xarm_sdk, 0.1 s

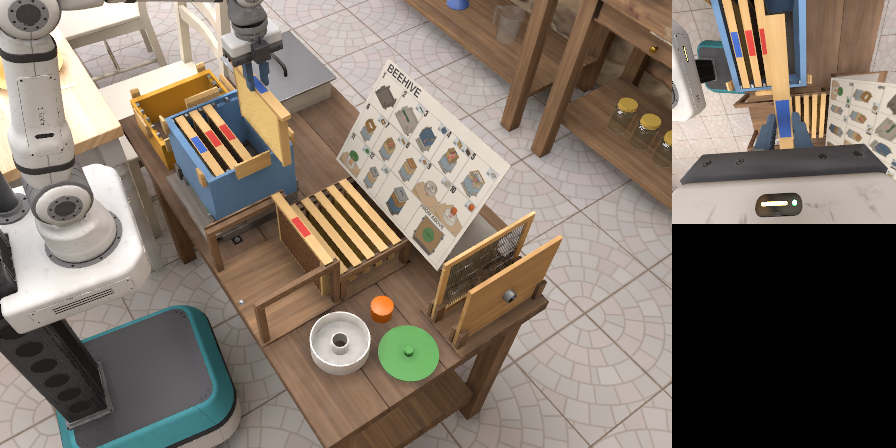R 507 36 448, 0 -1 -100, 99 14 0, 22. Base. Camera 226 -966 1288, 25 56 -79, 91 -42 0
arm.set_servo_cartesian([506.9, 36.4, 447.5, -179.9, 0.5, 98.2])
arm.set_gripper_position(169)
base.move(0.0, 0.0, 0.0)

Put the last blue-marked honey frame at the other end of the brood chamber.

arm.set_servo_cartesian([513.2, 92.1, 445.2, -180.0, 0.3, 98.2])
arm.set_gripper_position(74)
base.move(0.1, 0.0, 0.0)
